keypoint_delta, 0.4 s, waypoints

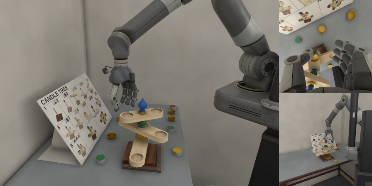R -68 351 816, 2 100 3, 57 -4 82, 53, tips 0 -40 175, 30 38 178, 0 37 178, -30 38 178. Base. Camera 544, 1 34 94, 100 -3 0

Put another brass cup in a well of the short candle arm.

R481576642502500493493500508t500500500i500501500m500500500r500501500 B500500500
